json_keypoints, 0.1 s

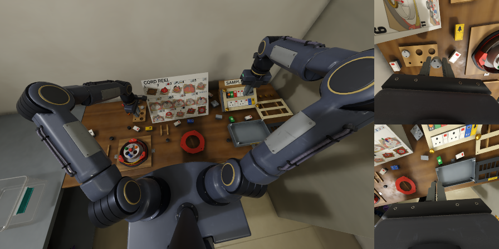R 439 -381 1117, 0 0 -100, -17 -98 0, 3. L 557 233 914, 1 1 -100, -98 22 -1, 27. Base. Camera 39 -11 1587, 49 -8 -87, -16 -99 0
{"right": {"points": [439.3, -380.9, 1236.9, 441.2, -369.2, 1116.9, 437.1, -392.2, 1116.9]}, "left": {"points": [555.8, 231.9, 1033.5, 533.7, 237.7, 913.4, 580.0, 227.3, 913.7]}, "base": [0.0, 0.0, 0.000]}

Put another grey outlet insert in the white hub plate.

{"right": {"points": [439.4, -381.0, 1236.8, 441.6, -367.7, 1116.8, 437.0, -394.0, 1116.8]}, "left": {"points": [506.1, 237.1, 1038.9, 485.2, 242.9, 919.0, 526.6, 230.9, 918.9]}}
